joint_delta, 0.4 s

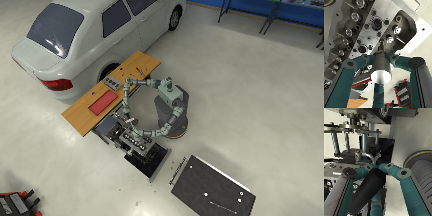R joints 113 37 -118 96 117 -77 -94, 584 -213 961, 25 3 -97, -96 15 -25, 4, tips 0 -11 147, 8 6 147, -9 -2 145. L joints 91 24 -72 63 120 -123 -21, 657 188 998, 15 -2 -99, 19 98 1, 15, tips 0 24 145, 10 -5 146, -10 -3 146. Torso joints 321. Base. Camera 617 780 2515, -25 -43 -87, -78 62 -9

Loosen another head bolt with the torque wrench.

R570501435732425540860496t500512494i500500500m496496501 L493496521498507471373513t499465479i472520474m530526467 T499 B500500500
